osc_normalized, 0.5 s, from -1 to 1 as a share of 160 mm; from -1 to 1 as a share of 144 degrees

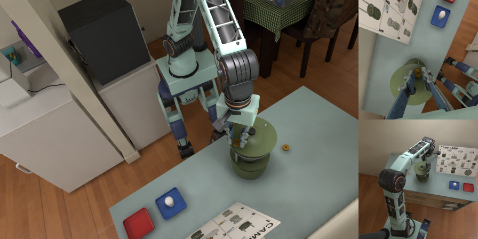R 551 -5 1106, 0 -1 -100, -72 -69 0, 23. Base. Camera 878 -192 1706, -63 7 -77, 34 92 -20

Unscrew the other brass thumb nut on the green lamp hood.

[0.000, 0.003, 0.001, -0.003, 0.004, 0.447, 0.74, 0.000, 0.000, 0.000]
